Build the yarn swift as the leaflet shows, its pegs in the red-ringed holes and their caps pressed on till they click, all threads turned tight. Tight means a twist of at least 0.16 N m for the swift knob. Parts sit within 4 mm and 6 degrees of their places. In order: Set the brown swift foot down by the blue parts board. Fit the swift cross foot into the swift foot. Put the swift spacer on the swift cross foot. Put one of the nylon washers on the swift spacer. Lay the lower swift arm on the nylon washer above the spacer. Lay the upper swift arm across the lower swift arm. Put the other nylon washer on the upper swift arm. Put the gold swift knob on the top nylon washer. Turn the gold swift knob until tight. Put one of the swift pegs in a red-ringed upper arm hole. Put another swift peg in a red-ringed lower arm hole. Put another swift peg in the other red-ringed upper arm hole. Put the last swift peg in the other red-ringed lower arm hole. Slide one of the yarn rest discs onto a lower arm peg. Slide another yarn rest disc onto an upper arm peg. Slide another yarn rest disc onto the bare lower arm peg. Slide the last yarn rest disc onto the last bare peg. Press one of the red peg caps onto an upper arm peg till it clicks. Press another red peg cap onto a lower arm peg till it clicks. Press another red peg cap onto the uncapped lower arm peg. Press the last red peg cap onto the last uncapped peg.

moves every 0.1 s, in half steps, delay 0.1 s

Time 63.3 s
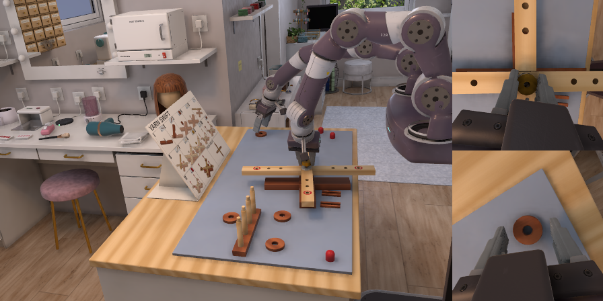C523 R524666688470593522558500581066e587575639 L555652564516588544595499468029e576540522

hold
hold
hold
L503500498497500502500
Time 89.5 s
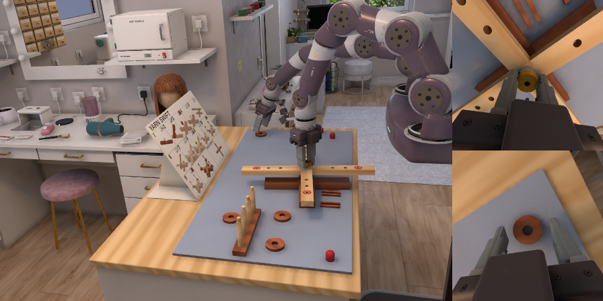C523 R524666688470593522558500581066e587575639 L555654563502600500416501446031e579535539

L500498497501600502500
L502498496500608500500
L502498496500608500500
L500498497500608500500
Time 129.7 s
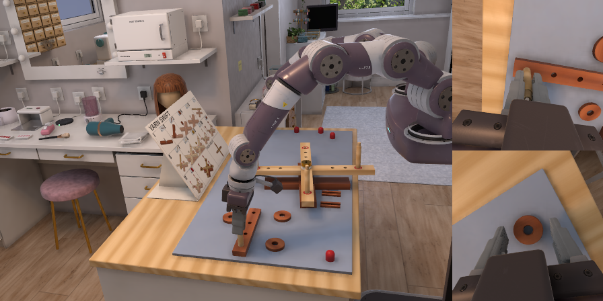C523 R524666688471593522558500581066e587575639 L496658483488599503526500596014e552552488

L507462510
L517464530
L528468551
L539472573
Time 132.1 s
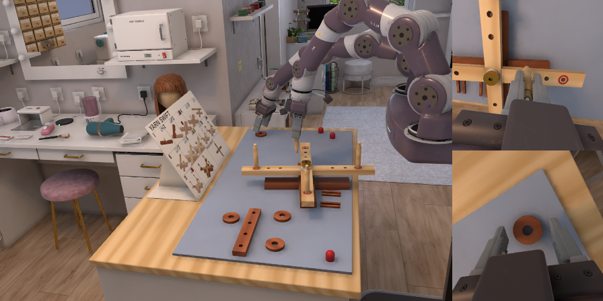C523 R524667688470593522558500581066e587575639 L551636586487599502526501597014e588531544

L543500578
L533500558
L521500539
L511500519
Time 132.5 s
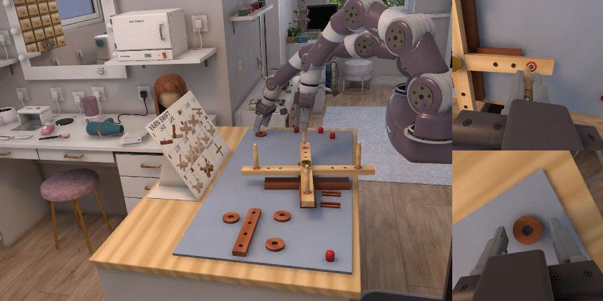C523 R524667689470593522558500581066e587575639 L560636602487599502526501596014e593536553

hold
hold
hold
hold
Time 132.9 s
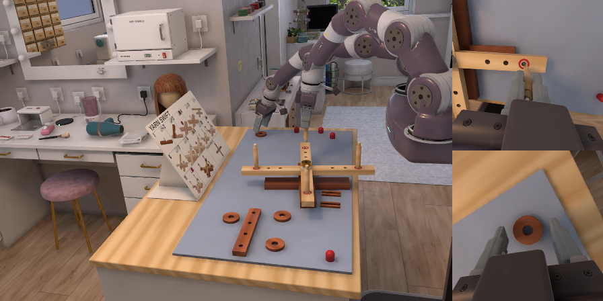C523 R524666688470593522558500581066e587575639 L561637605487599503526500596014e594537554

R499512496 L498512494
R496524495 L497526490
R498526497 L498530491
R500520497 L501528494
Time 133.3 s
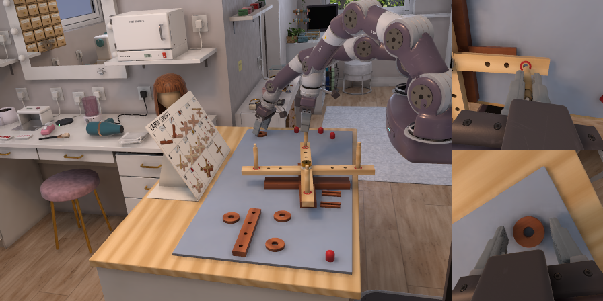C523 R523670688471593521558500581066e587579639 L560640604487599503526501596014e593538555

R502510496 L502526496
L502520496
L502508499
hold
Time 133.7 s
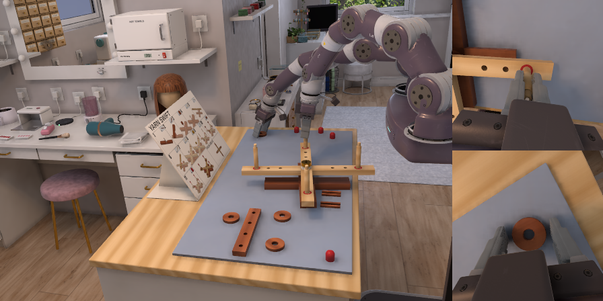C523 R523673688471593522558500581066e587582639 L560646604487599503526501596014e592541556

hold
hold
R502496499500500500460 L500498497500500500512
R502496499500500500460
R503498498500500500460
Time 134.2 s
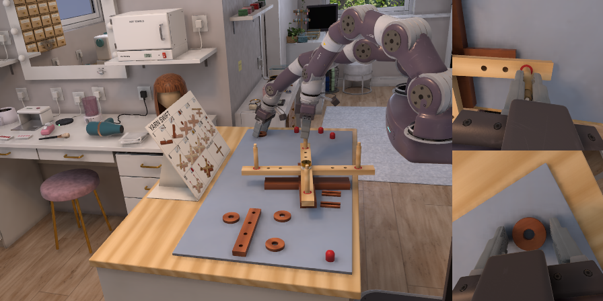C523 R523672688471593521558500581054e587582639 L560646604487599503526501596019e592542556

R502498496500500500490
R502494496500500500490 L503496498
R504480492500500500490 L503482498
R508464484 L500464497
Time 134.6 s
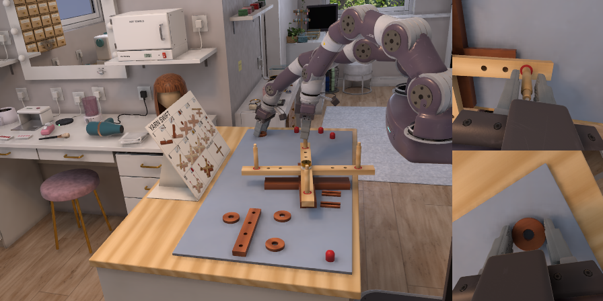C523 R523672688471593521558500581049e587581639 L560645604487599503526501596026e592542556

R516448461500502500500 L500444497
R526438438500504500500 L502434493500500500540
R535432422500504500500 L499442486
R537434413499504498500 L493458473
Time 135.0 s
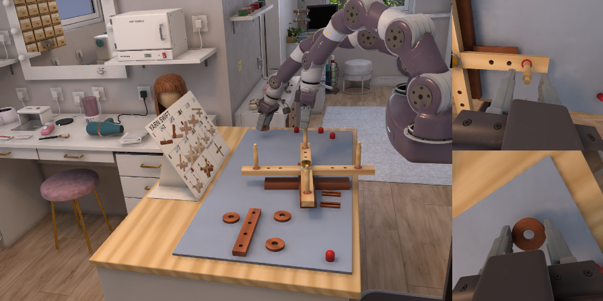C523 R527661679470593523560500580049e588565635 L560633603487599503526500596053e594535553

R540440409498506497500 L485478449499500498500
R538442407498506497500 L475494426
R539446404499506498500 L470506408499500496500
R540448403499506498500 L470514398
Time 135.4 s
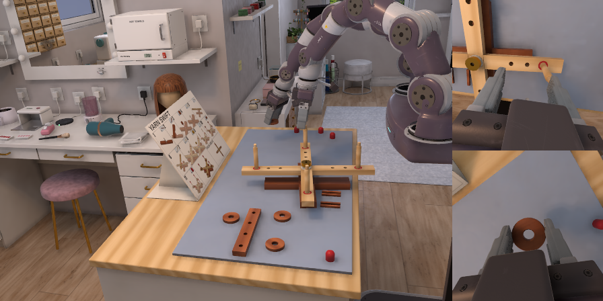C523 R535648659471593524563500578049e592544623 L556630591489599503527500596066e592529546

R541450400499504498500 L468520397498500497500
R542452399499504498500 L467524398
R544456401499506498500 L467526398498500497500
R544460401499506498500 L468528397
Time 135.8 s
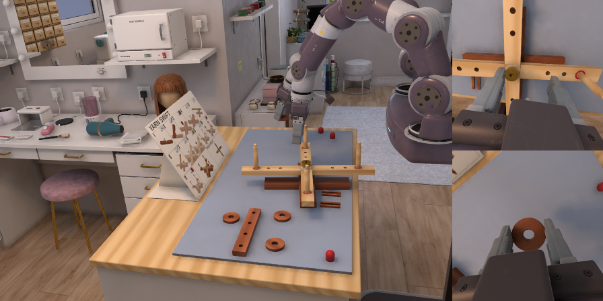C523 R544637639472593525566499575049e601531609 L548635569491600503527500596066e587526536

R542464399499506498500 L468530399499498498500
R542468399499506498500 L468532399498498497500
R542474402497506500500 L468534399
R538482410496506498500e529476461 L468536399496500498500e479510475
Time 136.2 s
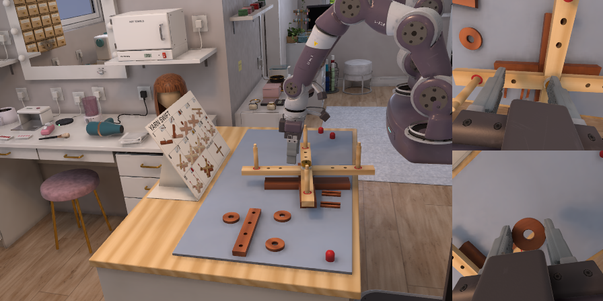C523 R553629617473592527570499572049e613524596 L541642548494600502526499597066e580527526

R531492430e508478474 L468536402
R520500453499502498500e499486481 L466536401498500497500e477512475
R511502477 L466538401
L466538401499500498500
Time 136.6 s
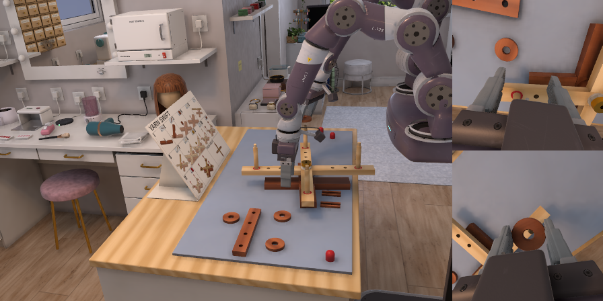C523 R559628604474593527571499570049e617520589 L534650526496600501526500596066e571531516

R503498498 L469538401498500497500
L470538403
L469538404496500498500
L469540404
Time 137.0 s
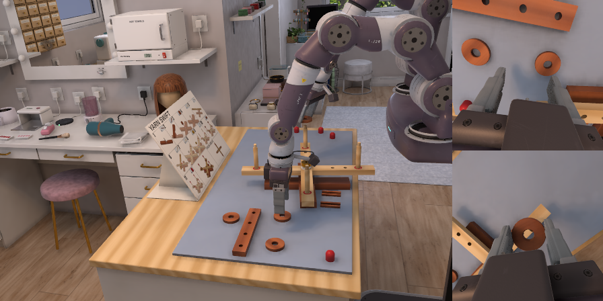C523 R559628604475593527571499570049e618520589 L527658505499600501526499596066e562539504

L471538410497500500500
L475534419499500498500
L479526438497500500500
L488518460
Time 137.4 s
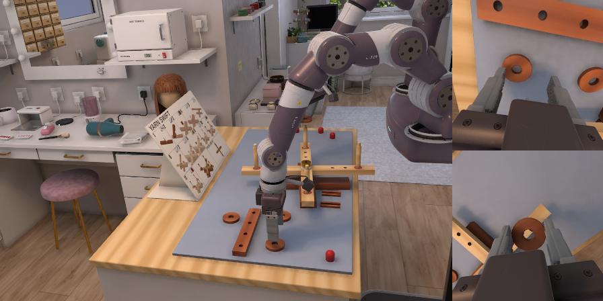C523 R559628603475593527571499570049e618520589 L520666487501600501526499596066e556548492

L496508481
L498500494
hold
hold
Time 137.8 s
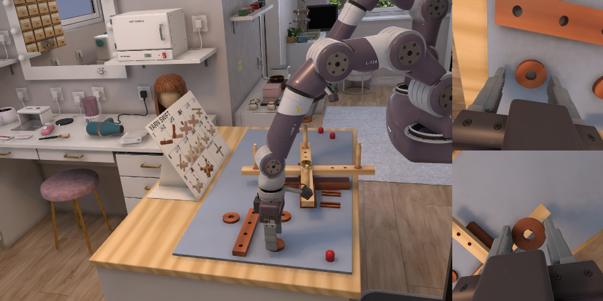C523 R559628603475593527571499570049e618520589 L519668483501600500526500596066e555552488

hold
hold
R504500502 L502498503
R505500504
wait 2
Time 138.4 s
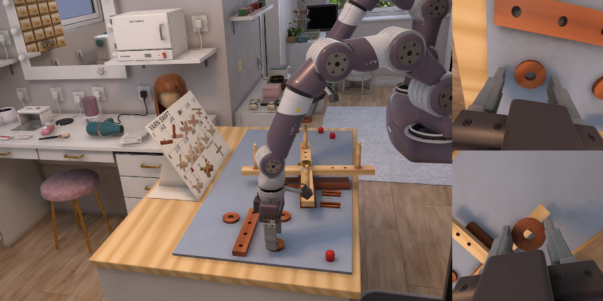C523 R559628604475593527571499570049e618520589 L519668483501600500526500596066e555552489

hold
R502510506 L505508506
R504524509 L507516510
R503530508 L505518506
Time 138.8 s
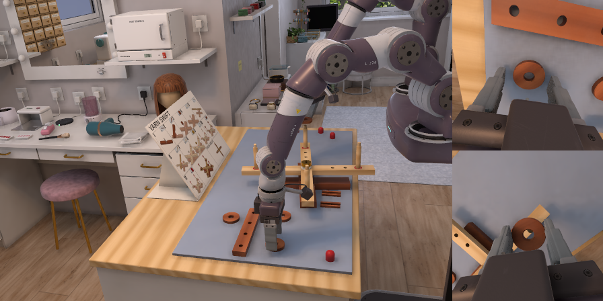C523 R559630605475593527571499570049e617521589 L519670484501600500526500596066e555552489

R502530503 L504514502
R503532500 L503508500500500500500
R502534499
R503548500e474534499
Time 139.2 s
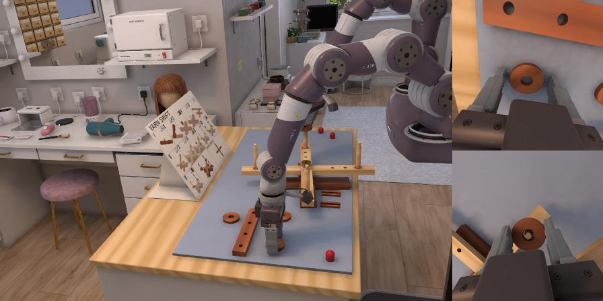C523 R559637605475593527572499570049e614526589 L520673485501600500526500596066e554555489

R503562500e473544500 Le498500501
R503562500
R503552500
R503536500
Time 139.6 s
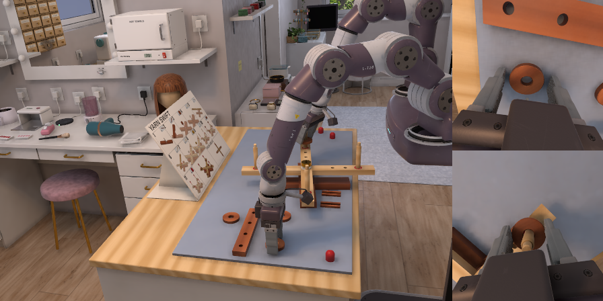C523 R559650605475593527572499570049e609535589 L519673485501600500526500596066e554555489

R503522500
R503508500
hold
hold
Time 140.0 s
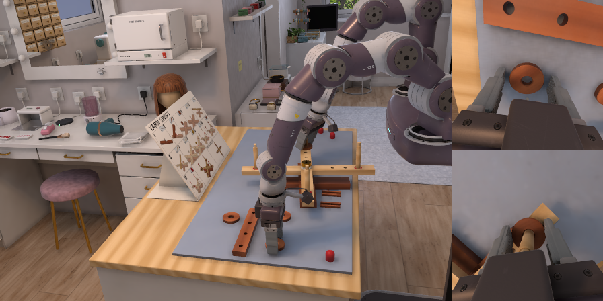C523 R559655605475593527571499570049e608540589 L520673485501600500526500596066e554555489

R501500502500500500514 L503498500500500500460
L503498500500500500460
R503498500 L500498500500500500460
L500498500500500500490
R503496500 L503494500500500500490
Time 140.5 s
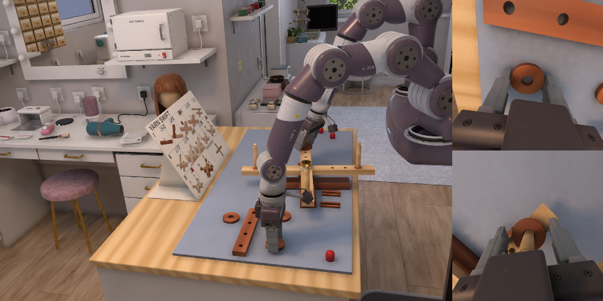C523 R559655605475593527571499570063e608540589 L519673485501600500526500596050e554555489

R503482500 L503480500500500500490
R501464502 L504464502500498500500
R501440502 L508442507
R504422502 L514424512500496500500
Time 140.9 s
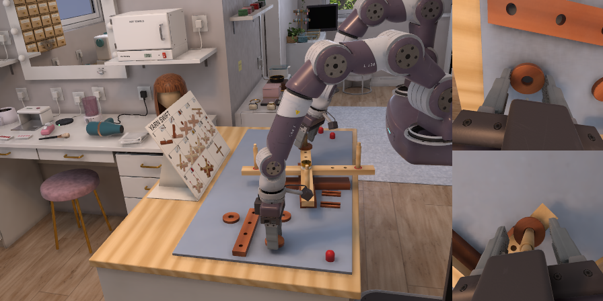C523 R559651605475593527571499570063e609537589 L520669485501600500526500597050e555552489

R504416502 L527412523500490500500
R502424503500500500474 L535408534499486498500
R496444511 L545412544500484497500
R491464524499498498500 L552422551502480499500
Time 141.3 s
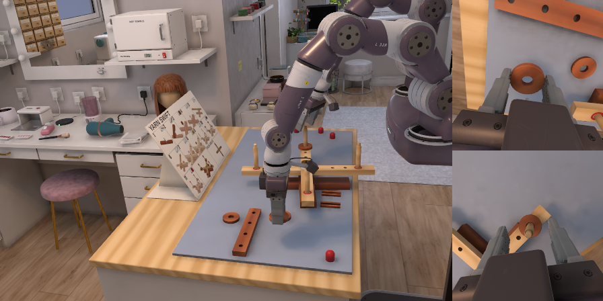C523 R559634605474593527571500570046e615524590 L524651489500600499520501598050e564536493

R482484546498496497500 L560432558502478499500
R474500566499492498500 L564440562500476497500e555444531
R472516583499490498500e478500521 L569448566500474497500e557448533
R473526595500490497500 L573456568502472499500
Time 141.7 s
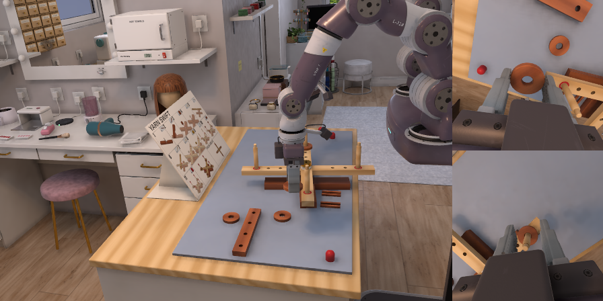C523 R555630614474594524569500573037e611520594 L536636501500600499503501600050e577522500

R479532600498490497500 L575462571503472498500
R484534599498488497500 L575466571503472498500
R490538602499488498500 L576472573500470497500
R499540600499488498500 L579478573500470497500
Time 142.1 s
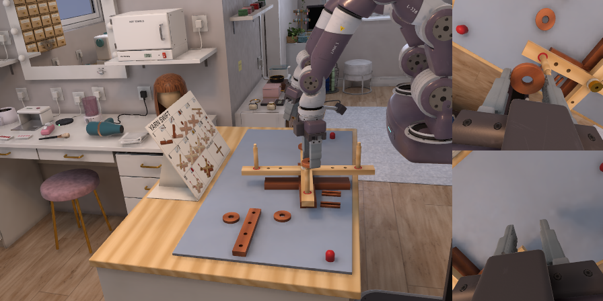C523 R550637635475595520562500578037e602525608 L551627515500600499482501598050e591513506

R508540598500488497500 L579482573503470498500
R512542598502490499500 L579484573503470498500
R521544596500490497500 L579488573503470498500
R530544595500488497500e505530536 L579492573503470498500e528488524
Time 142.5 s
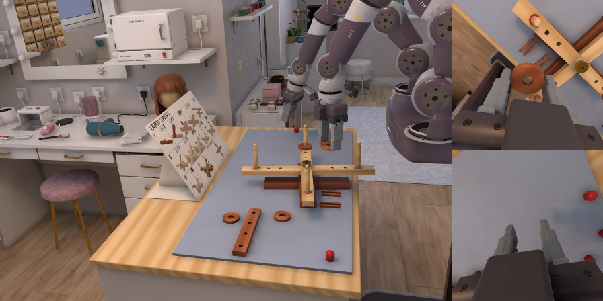C523 R550646656476596516555500583037e597533625 L568623531500600498461502592050e603509511

R537544590500488497500 L580496575503470498500
R540544588499490498500 L579500573503470498500
R542542581499490498500 L574504567503472498500
R542534571500492497500 L566506559503476498500
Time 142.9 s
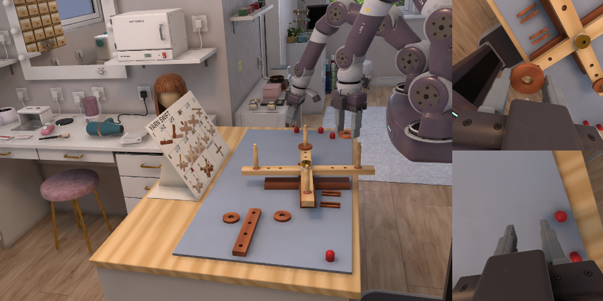C523 R557656676477596512548500588037e600545639 L584622547500600498441501581050e609508516

R535526551500494497500 L550506545503482498500
R524516532 L536506528502486496500
R512508513502498499500 L520504513
hold
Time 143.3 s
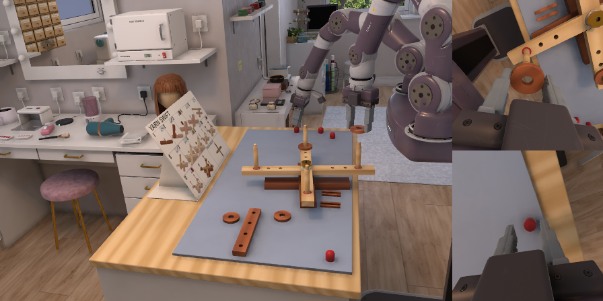C523 R564663688477597510544501590037e604553647 L595624557501600499430501571050e612509522

hold
hold
hold
hold
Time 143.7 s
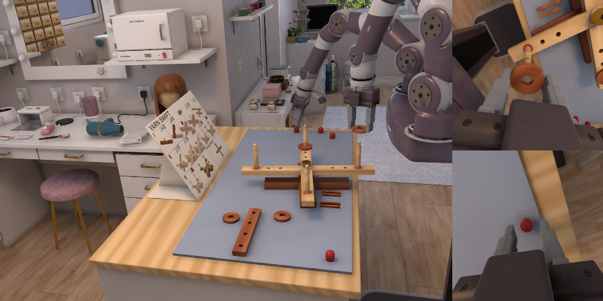C523 R565663689478597511543500590037e604553647 L596624558501600500429501571050e612509522

R500496497
L501500494
hold
R502498496
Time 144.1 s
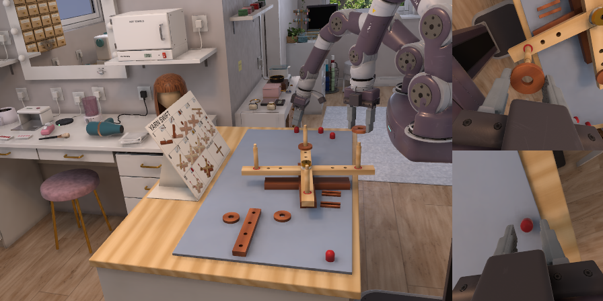C523 R565663689478597511543500590037e604553647 L596624558501600499430501571050e612509522

hold
hold
L499512496
L497528492
L497536492
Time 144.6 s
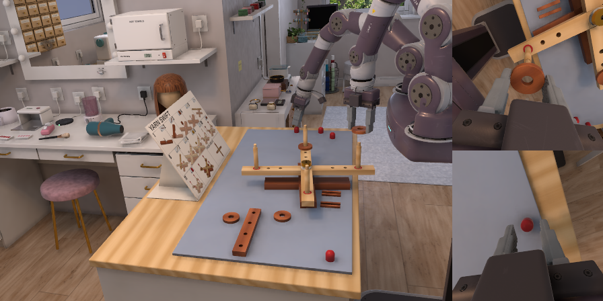C523 R565663688478597511543500590037e604553647 L596625557501600499430502571050e611510523

L497536492
L501532494
L502530496
L502532499
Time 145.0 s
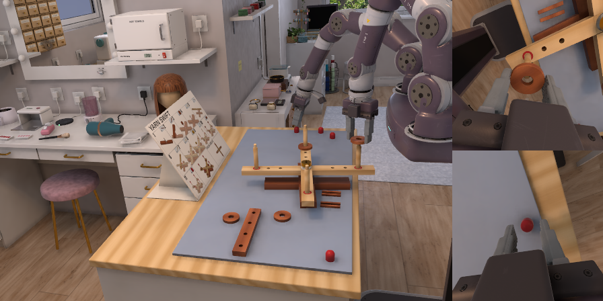C523 R565663688478597511543500590037e604553647 L595633556502600499429502571050e608514528

L502538499
L502550496
L500560497
L502558499
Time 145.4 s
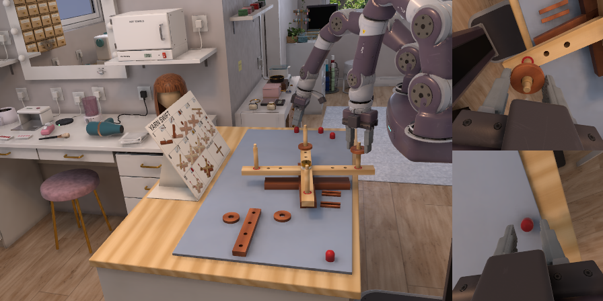C523 R565663688478597511543500590037e604553647 L595643556501600499430502571050e605520535

L502550499
L502534496
L502520496
L502508499
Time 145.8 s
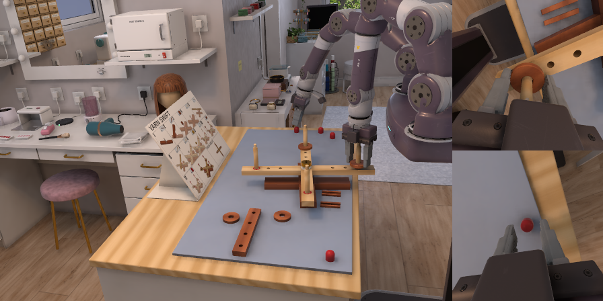C523 R565663688478597511543500590037e604553647 L595654556501600499429502571050e601528542

hold
hold
hold
L500498497500500500513
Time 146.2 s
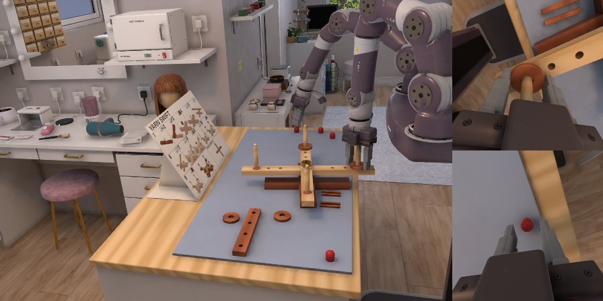C523 R565663688478597511543500590037e604553647 L595655556501600499429501571050e601529543

hold
hold
hold
L502490496
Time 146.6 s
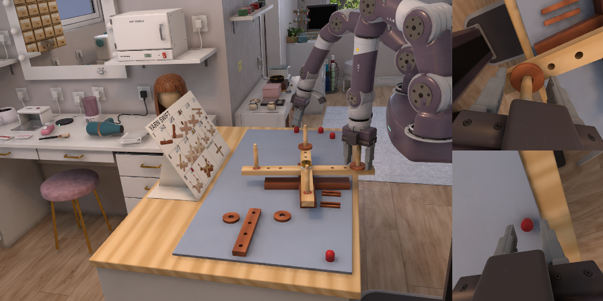C523 R565663688478597511543500590037e604553647 L595655556501600499430501571063e601529543

L500476497
L492454493500500500503
L480434483500498500500
R500496497 L461424474500496500500
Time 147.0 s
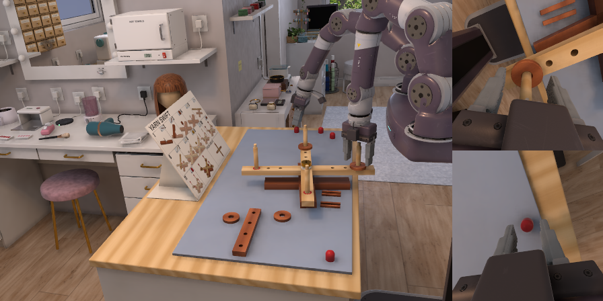C523 R565663689478597511543500590037e604553647 L594650556501600499429501571066e602525539

L447422465500496500500
L435426459498496501500
L428432453498494501500
L422440451498494501500
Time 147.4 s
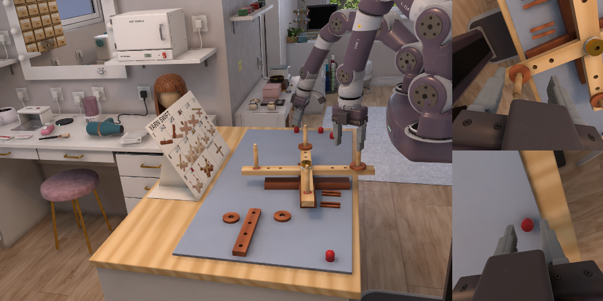C523 R565663688478597511543500590037e604553647 L583633549502600501427501569066e602513524

L418446446496494501500
L415456446496494501500
L411466444497492502500
L408478443497492502500
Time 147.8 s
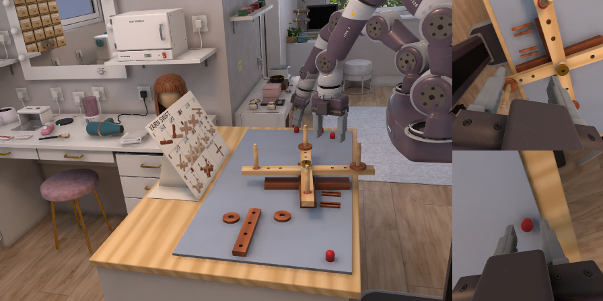C523 R565663688478597511543500590037e604553647 L566622539502600500424501565066e600509514

L409492440498494501500
L410510442498494501500
L412532445497494502500
L423554450498494504500
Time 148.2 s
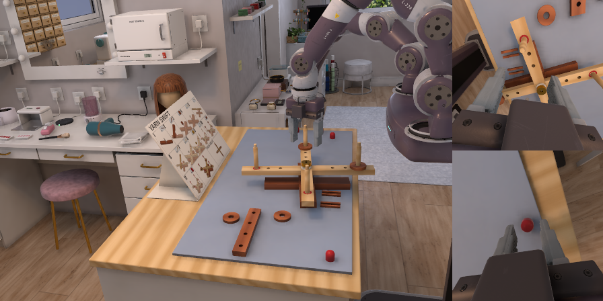C523 R565663688478597511543500590037e604553647 L546620528502600501421502561066e589512511

L436574458500496503500
L451588467500496503500
L465598476
L477600482500498503500
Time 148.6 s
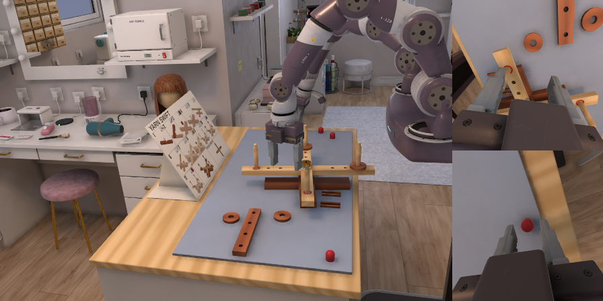C523 R565663688478597511543500590037e604553647 L532635520502600500419502558066e573523509

L487594490
L494578495
L499556496
L500534497
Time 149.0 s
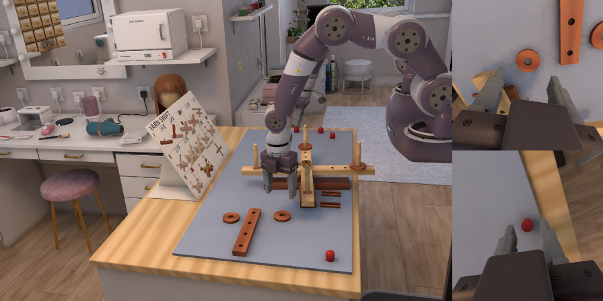C523 R564663688478597511543500590037e605553647 L528655517502600500418502558066e562537510

hold
hold
hold
L500500497
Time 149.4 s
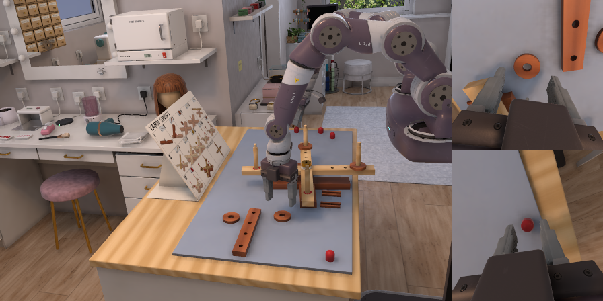C523 R565663688478597511543500590037e605553647 L528659517501600500418501558066e560541510

L502508499
L503524500
L506538501
L507550502
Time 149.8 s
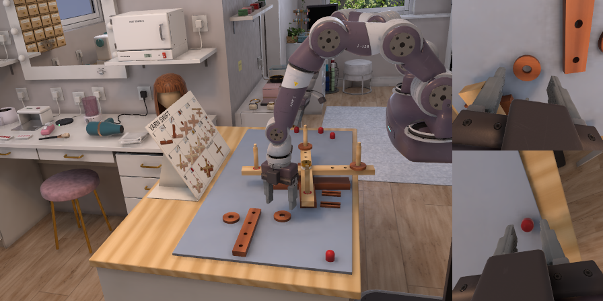C523 R565663688478597511543500590037e604553647 L528663517501600500418501558066e559543511

L505548504
L504534502
L503518498
L503506498
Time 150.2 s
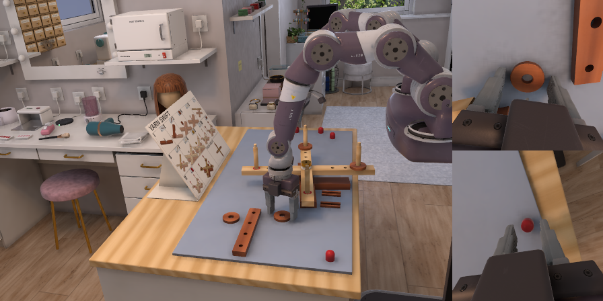C523 R564663688478597511543500590037e604553647 L529672518501600500418501558066e556550512

hold
hold
L500498497500500500460
L500498497500500500460
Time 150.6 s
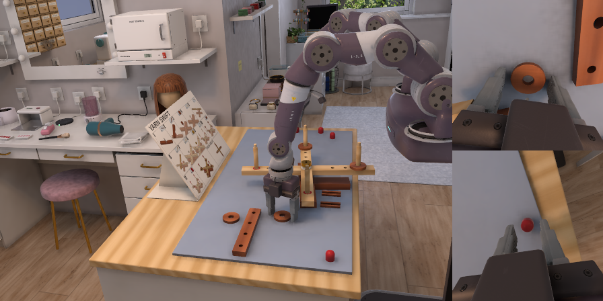C523 R565663688478597511543500590037e605553647 L529673518501600500418501558066e556551512

L502498499500500500460
L502498499500500500490
L502492499500500500490
L502478499500500500490
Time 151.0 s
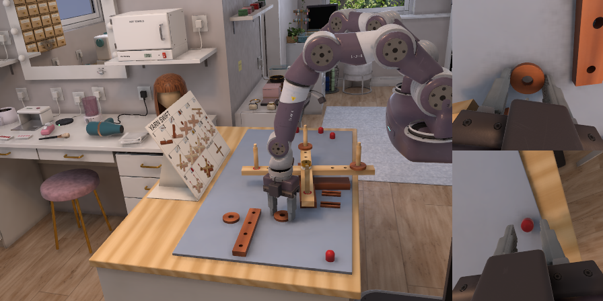C523 R565663688478597511543500590037e604553647 L529672518501600500418501558051e556551512

L502456499
L500434497
L503416498
L507406500
